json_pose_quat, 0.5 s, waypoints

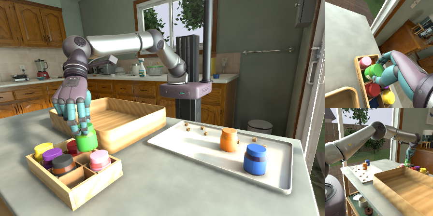R 798 131 138, -1 0 -100, 71 70 0, 37, tips 15 22 124, 24 74 126, 6 75 125, -10 43 56, -22 42 51. Base. Camera 1013 546 298, -78 -56 -27, -57 82 -5
{"arm": {"position": [0.798, 0.131, 0.138], "rotation": [0.003, -0.386, -0.922, -0.001], "gripper": 0.037, "thumb": [0.015, 0.022, 0.124], "index": [0.024, 0.074, 0.126], "middle": [0.006, 0.075, 0.125], "ring": [-0.010, 0.043, 0.056], "little": [-0.022, 0.042, 0.051]}, "base": [0.000, 0.000, 0.000]}

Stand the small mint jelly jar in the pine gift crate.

{"arm": {"position": [0.802, 0.126, 0.119], "rotation": [0.002, -0.386, -0.922, -0.002], "gripper": 0.022, "thumb": [0.017, 0.046, 0.118], "index": [0.022, 0.062, 0.123], "middle": [0.006, 0.063, 0.122], "little": [-0.021, 0.041, 0.052]}}
